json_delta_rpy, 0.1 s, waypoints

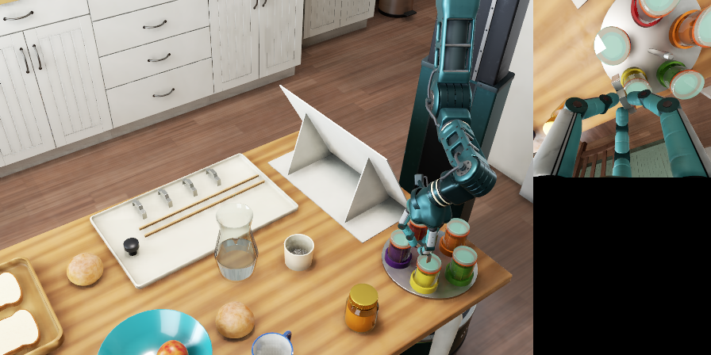R 418 194 142, 0 -1 -100, -27 96 -1, 14, tips 0 -14 152, 15 8 152, -13 8 151. Base. Camera 1369 557 1155, -57 -50 -65, -66 75 0

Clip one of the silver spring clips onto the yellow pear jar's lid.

{"arm": {"position": {"x": -11.7, "y": 27.7, "z": -5.7}, "rotation": {"roll": 0.3, "pitch": 0.3, "yaw": -0.3}, "grip": 0.01, "thumb": {"thumb_x": 0.0, "thumb_y": 3.0, "thumb_z": -1.8}, "index": {"index_x": -8.7, "index_y": -4.8, "index_z": -3.7}, "middle": {"middle_x": 6.1, "middle_y": 0.9, "middle_z": -2.1}}, "base": {"forward": -0.3, "left": 0.0, "turn_left": 0.0}}
